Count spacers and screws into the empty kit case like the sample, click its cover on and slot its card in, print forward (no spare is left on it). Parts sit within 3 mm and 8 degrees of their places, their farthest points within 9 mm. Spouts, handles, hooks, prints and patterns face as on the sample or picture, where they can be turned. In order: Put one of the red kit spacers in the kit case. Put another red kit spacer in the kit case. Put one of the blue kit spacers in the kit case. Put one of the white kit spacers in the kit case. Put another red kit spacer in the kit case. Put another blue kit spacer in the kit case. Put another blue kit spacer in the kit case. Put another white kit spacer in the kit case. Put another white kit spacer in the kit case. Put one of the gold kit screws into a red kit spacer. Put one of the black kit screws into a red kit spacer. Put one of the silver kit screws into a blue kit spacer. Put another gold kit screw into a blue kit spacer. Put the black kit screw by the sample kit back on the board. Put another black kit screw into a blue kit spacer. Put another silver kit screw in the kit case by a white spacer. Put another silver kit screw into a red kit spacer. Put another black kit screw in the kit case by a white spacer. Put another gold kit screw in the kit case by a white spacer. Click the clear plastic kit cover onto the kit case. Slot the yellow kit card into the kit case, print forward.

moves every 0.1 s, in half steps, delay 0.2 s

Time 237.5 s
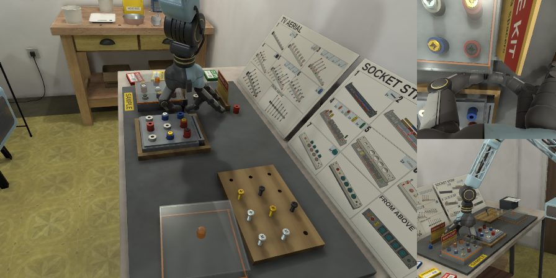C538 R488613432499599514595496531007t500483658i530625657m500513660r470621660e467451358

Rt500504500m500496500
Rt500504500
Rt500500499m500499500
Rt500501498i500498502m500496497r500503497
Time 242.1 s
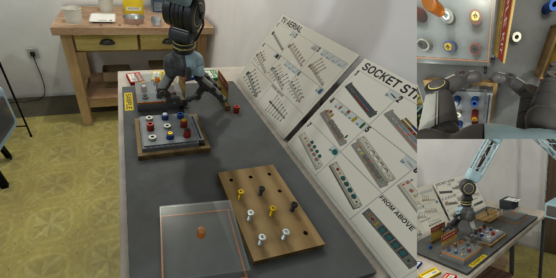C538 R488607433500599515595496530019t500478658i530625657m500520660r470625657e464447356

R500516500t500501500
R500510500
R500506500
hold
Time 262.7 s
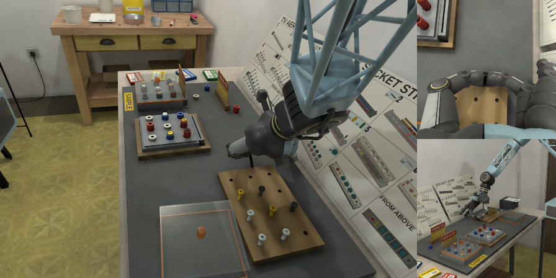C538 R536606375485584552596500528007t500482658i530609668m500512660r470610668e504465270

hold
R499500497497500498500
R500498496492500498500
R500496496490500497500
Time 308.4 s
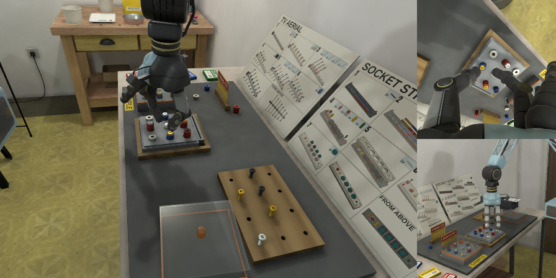C538 R486592384496600504422495563024t500475676i530624657m500522678r470624657e481436304

R590500436
R590500436
R590500436
R589500438
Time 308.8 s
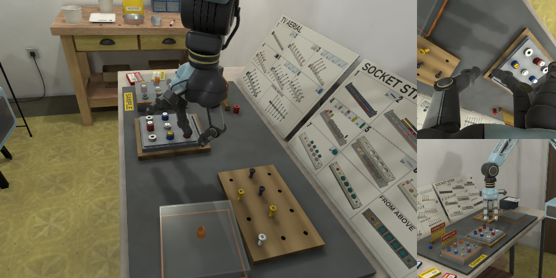C538 R505592370496600504422495563024t500475676i530624657m500522678r470624657e486439290

R588502440
R585504440
R575506446
R564508456
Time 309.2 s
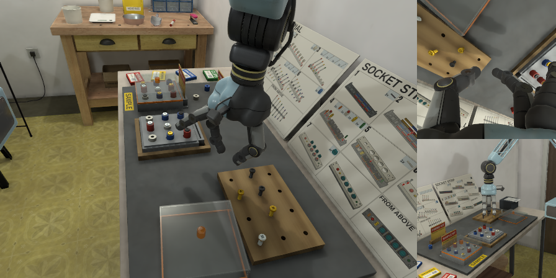C538 R525592356496600504422494563024t500475676i530624657m500522678r470624657e490444278

R549510466
R538512474e514520480
R527512481
R519514488
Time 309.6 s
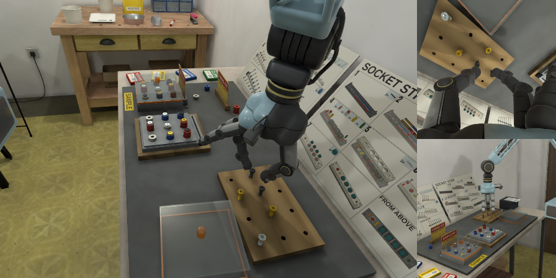C538 R536594348496600503422495563024t500475676i530624657m500522678r470624657e493449272

R510512494
R504508498
hold
hold
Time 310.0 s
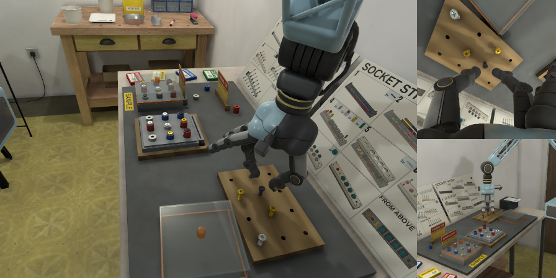C538 R539597347496600503422495563024t500475676i530624657m500522678r470624657e495451271

R498500499
R498508499
R500516500
R500522500
R500522500
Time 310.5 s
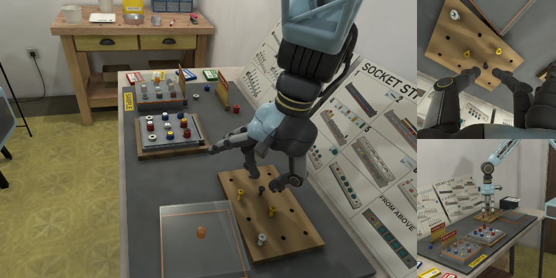C538 R539598346496600503422495563024t500475676i530624657m500522678r470624657e495452271

R498518499
R500514500t500502500m500498500
R500508500t500505500m500495500
R500504500m500495500
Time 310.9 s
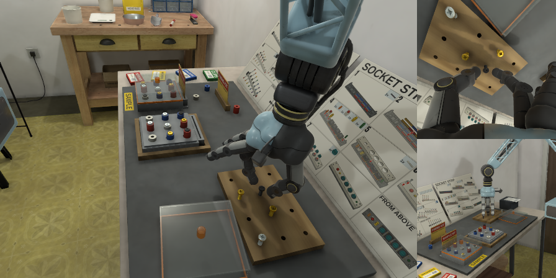C538 R539602346496600503422495563024t500475676i530624657m500522678r470624657e497454272

R500502500t500505500m500495500
Rt500505500m500495500
Rt500505500m500495500
Rt500501499m500498499
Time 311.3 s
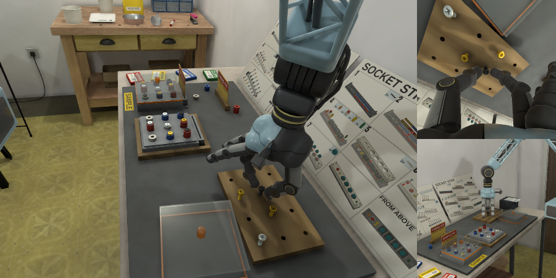C538 R539603346496600503422495563014t500480676i530624657m500517678r470624657e498454273

Rt500503498i500498502m500494497r500498502
Rt500505497i500494505m500489495r500494505
Rt500507497i500493506m500488495r500493506
Ri500492506r500492506
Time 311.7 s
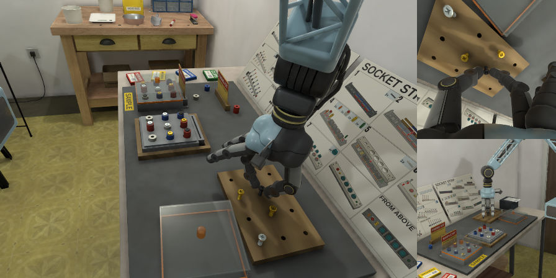C538 R539603346496600503422495563011t500482676i530624658m500515678r470623658e498454273

R500498500i500492506r500492506
R500486500i500492506r500492506
R497470501i500492505r500492505
R488446505i500492505r500492505
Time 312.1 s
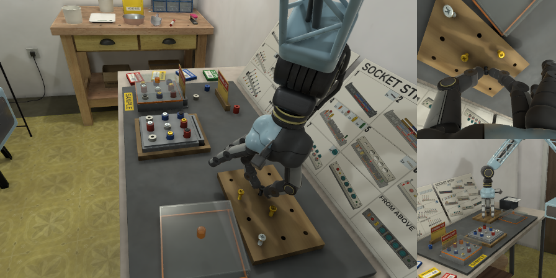C538 R539603346496600503422495563010t500482675i530614665m500515677r470614665e497454272

R476432514500498500500i500492505r500492505
R451436529500494500500i500492505r500492505
R425452542499494502500i500492504r500492504
R411468550499492502500i500493504r500493504e469466526
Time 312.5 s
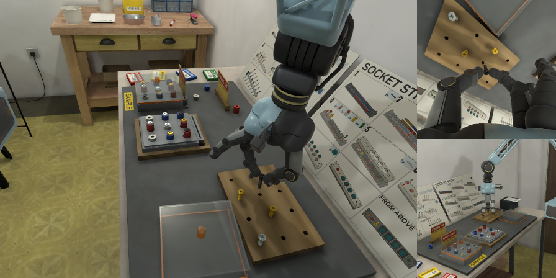C538 R535591349497600504422495562010t500482675i530605671m500515677r470605671e489445272

R407480553500492500500i500494503r500494503e475472532
R407492553500494500500
R407496553501494503500
R407498553501492503500
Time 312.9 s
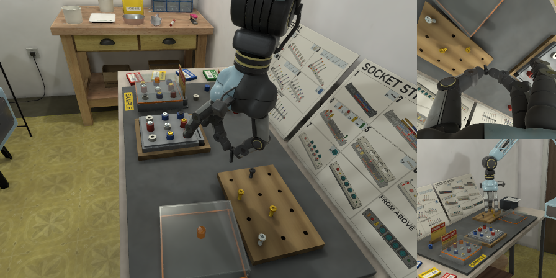C538 R516585359497600503418496558010t500482675i530596676m500515677r470596676e483437280

R407500553499492502500
R407500553500492500500
R412500553502494501500
R422500543501494503500
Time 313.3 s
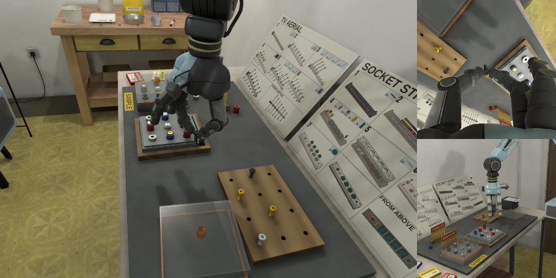C538 R495585371497600502415496553010t500482675i530595676m500515677r470595676e478433291

R433502536501494503500
R445502531
R458502524500498500500
R469502517500498500500
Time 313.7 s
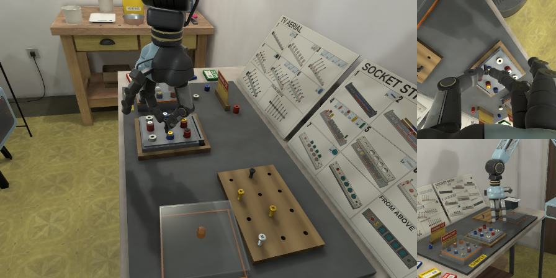C538 R479585380496600502413495550010t500482675i530595676m500515677r470595676e475431300

R477504512
R486504508
R493502505
hold
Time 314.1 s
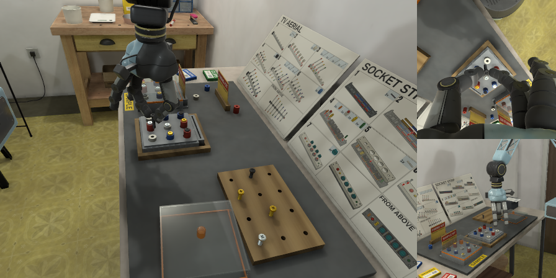C538 R473586384496600502413496549010t500482675i530595676m500515677r470595676e474431304

hold
hold
hold
hold
R498508499
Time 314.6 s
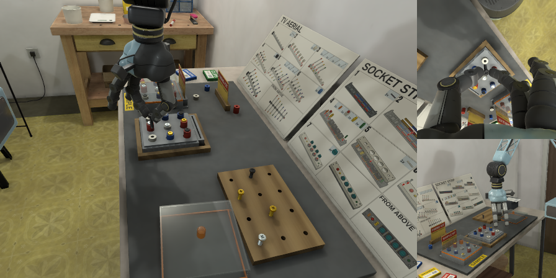C538 R472586384496600502413495549010t500482675i530595676m500515677r470595676e474431305

R498518499
R500522500e516514509
R500520500
R500518500
